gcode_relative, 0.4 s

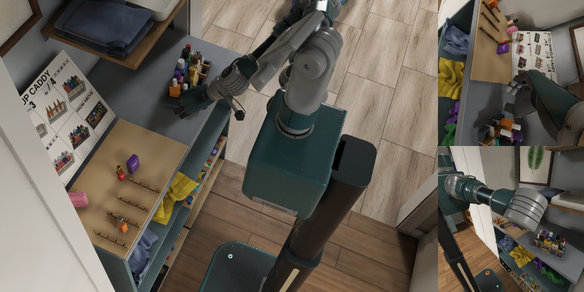R 393 -251 135, 41 -28 -87, 60 80 2, 24, tips 15 28 124, 24 67 125, 6 66 125, -10 40 66, -21 39 59. Base. Camera 42 571 1321, 15 -52 -84, -93 -36 6

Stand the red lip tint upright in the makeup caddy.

G91 G1 X-0.5 Y88.1 Z-0.8 A3.1 B4.9 C-5.6 S24.1
